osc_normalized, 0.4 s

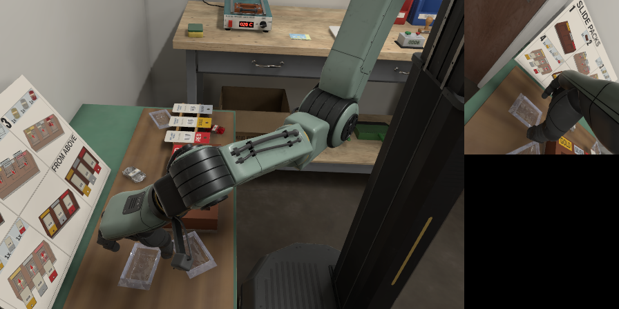R 515 318 77, -2 -26 -97, 100 -7 0, 52, tips 19 7 149, 19 104 150, 8 52 90, -13 48 80. Base. Camera 357 719 613, 0 -80 -61, -100 -4 5

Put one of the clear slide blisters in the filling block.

[0.002, 0.070, -0.006, 0.000, 0.000, -0.014, -0.01, 0.000, -0.012, 0.000, 0.000, 0.021, 0.000, 0.000, 0.000, 0.000, 0.000, 0.000, 0.000, 0.000, 0.000, 0.000]
